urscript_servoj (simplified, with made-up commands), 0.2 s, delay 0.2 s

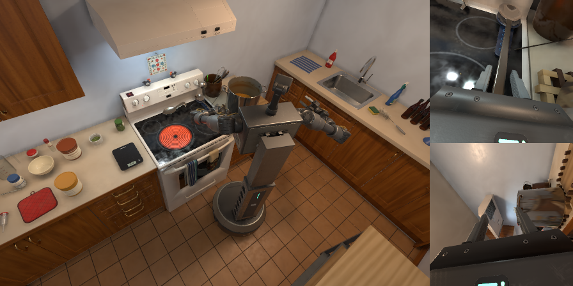R joints -38 61 21 94 15 59 -21, 418 -533 1174, 70 64 32, 29 16 -95, 60. L joints 56 24 -87 93 -34 -87 -46, 624 189 935, 77 32 -56, 39 -92 0, 41. Torso joints 866. Base. Camera -791 603 2302, 60 -20 -78, -22 -97 7
right: servoj([-0.6643, 1.0569, 0.3702, 1.6468, 0.2583, 1.0282, -0.3639])
right: rq_move(116)
left: servoj([0.9708, 0.4249, -1.5159, 1.6211, -0.5983, -1.5164, -0.8064])
left: rq_move(161)
set_torso([0.866])
set_base([0.000, 0.000, 0.0000])

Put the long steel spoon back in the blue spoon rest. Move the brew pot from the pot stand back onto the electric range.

left: servoj([0.9606, 0.4290, -1.4833, 1.6355, -0.6107, -1.5283, -0.8228])
set_base([0.000, 0.000, 0.0004])
